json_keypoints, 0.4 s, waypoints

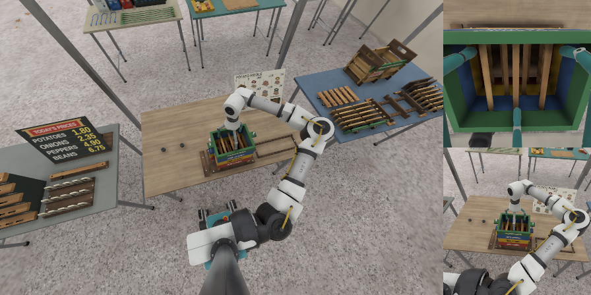R 520 -199 244, -3 -2 -100, -49 -87 3, 148, tips 0 -80 199, 72 41 199, -68 39 199. Base. Camera 97 -24 1052, 42 -11 -90, -26 -97 0
{"arm": {"points": [523.5, -196.5, 363.5, 560.7, -125.4, 241.0, 478.8, -271.7, 246.1], "thumb": [0.0, -79.9, 199.4], "index": [71.5, 41.3, 199.4], "middle": [-67.8, 39.3, 199.0]}, "base": [0.0, 0.0, 0.000]}

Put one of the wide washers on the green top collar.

{"arm": {"points": [522.5, -196.1, 363.3, 557.2, -132.5, 241.1, 482.1, -264.9, 245.8], "thumb": [0.0, -77.9, 199.4], "index": [68.1, 38.7, 199.5], "middle": [-67.7, 39.2, 200.0]}, "base": [0.0, 0.2, 0.000]}
